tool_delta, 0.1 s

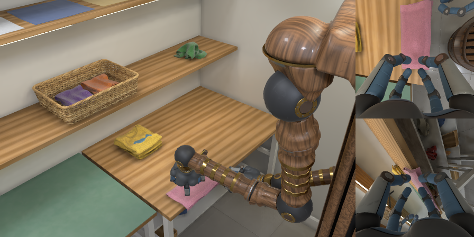R 214 1163 1224, -68 44 58, -54 24 -81, 36, tips 0 -28 179, 27 0 179, 0 27 179, -28 0 179. L 13 1078 1113, 3 90 43, 100 -2 -3, 33, tips 0 27 179, 26 0 179, 0 -26 178, -26 0 179. Base. Camera 1196, -2 55 83, 100 3 0

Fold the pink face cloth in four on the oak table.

R502501501500499505527t500486500i515500500m500515500r485500500 L509500503497496499502t500501500i502500500m500499500r498500500 B500500500
